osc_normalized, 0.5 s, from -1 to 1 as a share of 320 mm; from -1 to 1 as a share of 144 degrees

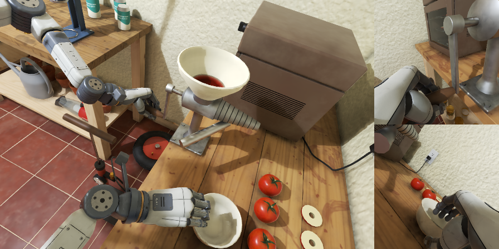R 592 -230 919, 52 -14 -84, 81 -22 54, 44, tips 15 18 125, 21 76 125, 4 77 125, -12 77 122, -28 80 110. L 599 110 905, 51 -31 -80, -77 -57 -27, 1, tips 15 -35 123, 22 -54 125, 4 -49 123, -12 -48 121, -28 -50 109. Camera 440 -354 1421, 36 57 -74, 92 -35 18

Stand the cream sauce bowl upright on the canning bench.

[-0.156, 0.071, 0.209, 0.000, 0.000, 0.000, -1.00, 0.000, -0.057, -0.004, 0.000, 0.058, -0.001, 0.000, 0.060, 0.002, 0.000, 0.061, 0.000, -0.001, 0.048, -0.022, 0.000, 0.000, 0.000, 0.000, 0.000, 0.000, 1.00, 0.000, 0.000, 0.000, 0.000, 0.000, 0.000, 0.000, 0.000, 0.000, 0.000, 0.000, 0.000, 0.000, 0.000, 0.000]
